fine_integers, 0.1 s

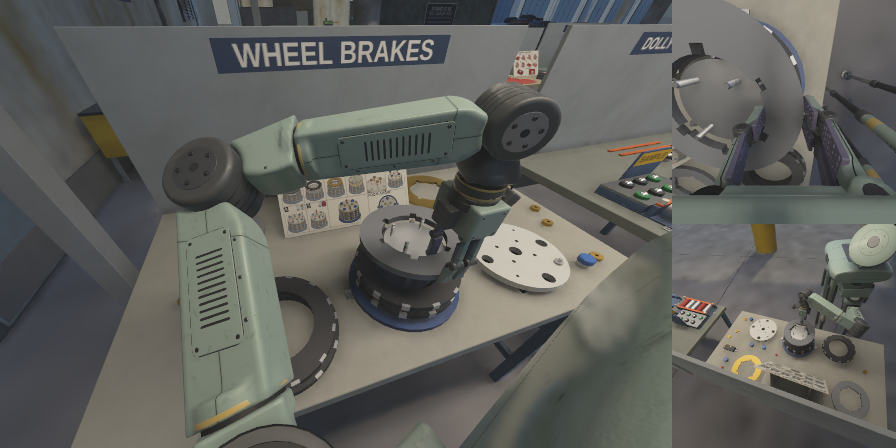R 359 -374 176, 4 -2 -100, -96 29 -4, 46. Base. Head -34 40. Camera 226 -48 508, 63 -43 -64, -56 -83 0
35902,-37382,17618,-18581,25070,-532,4622,0,0,0,-5991,6987

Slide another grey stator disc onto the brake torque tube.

35845,-37466,17418,-18388,24813,-1075,3509,-2,-4,0,-5979,6987
